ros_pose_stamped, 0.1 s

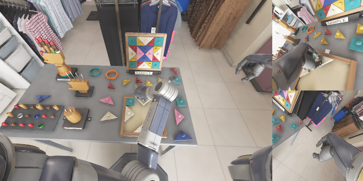R 481 -461 222, 0 0 -100, 99 17 0, 14, tips 15 26 125, 16 67 126, 6 44 74, -10 40 66, -21 40 59. L 448 -29 51, 0 0 -100, -69 -72 0, 3, tips 15 -33 125, 16 -57 126, 7 -45 63, -10 -43 56, -22 -42 51. Base. Head 2 55. Camera 105 -1 618, 57 2 -82, 3 -100 0
right_pose: {position: {x: 0.4810, y: -0.4608, z: 0.2219}, orientation: {x: 0.644, y: 0.765, z: 0.002, w: 0.000}}
right_gripper: {position: 0.0142}
right_thumb: {thumb_x: 0.0151, thumb_y: 0.0263, thumb_z: 0.1246}
right_index: {index_x: 0.0156, index_y: 0.0670, index_z: 0.1260}
right_middle: {middle_x: 0.0065, middle_y: 0.0438, middle_z: 0.0741}
right_ring: {ring_x: -0.0101, ring_y: 0.0402, ring_z: 0.0660}
right_little: {little_x: -0.0212, little_y: 0.0396, little_z: 0.0590}
left_pose: {position: {x: 0.4476, y: -0.0288, z: 0.0509}, orientation: {x: -0.927, y: 0.374, z: 0.001, w: 0.000}}
left_gripper: {position: 0.0025}
left_thumb: {thumb_x: 0.0153, thumb_y: -0.0330, thumb_z: 0.1248}
left_index: {index_x: 0.0159, index_y: -0.0566, index_z: 0.1259}
left_middle: {middle_x: 0.0066, middle_y: -0.0446, middle_z: 0.0628}
left_ring: {ring_x: -0.0098, ring_y: -0.0432, ring_z: 0.0561}
left_little: {little_x: -0.0218, little_y: -0.0419, little_z: 0.0509}
base: {forward: 0.0000, left: 0.0000, turn_left: 0.000}
head: {pan: 0.033, tilt: 0.957}

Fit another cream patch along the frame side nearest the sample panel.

right_pose: {position: {x: 0.4809, y: -0.4606, z: 0.2220}, orientation: {x: 0.644, y: 0.765, z: 0.002, w: 0.000}}
right_gripper: {position: 0.0143}
right_thumb: {thumb_x: 0.0151, thumb_y: 0.0258, thumb_z: 0.1247}
right_index: {index_x: 0.0154, index_y: 0.0663, index_z: 0.1259}
right_middle: {middle_x: 0.0064, middle_y: 0.0439, middle_z: 0.0743}
right_ring: {ring_x: -0.0102, ring_y: 0.0402, ring_z: 0.0656}
right_little: {little_x: -0.0209, little_y: 0.0396, little_z: 0.0590}
left_pose: {position: {x: 0.4474, y: -0.0287, z: 0.0514}, orientation: {x: -0.929, y: 0.370, z: 0.002, w: 0.000}}
left_gripper: {position: 0.0000}
left_thumb: {thumb_x: 0.0169, thumb_y: -0.0466, thumb_z: 0.1207}
left_index: {index_x: 0.0180, index_y: -0.0447, index_z: 0.1219}
left_middle: {middle_x: 0.0065, middle_y: -0.0445, middle_z: 0.0627}
left_ring: {ring_x: -0.0100, ring_y: -0.0430, ring_z: 0.0558}
left_little: {little_x: -0.0213, little_y: -0.0415, little_z: 0.0512}
base: {forward: 0.0000, left: 0.0001, turn_left: 0.000}
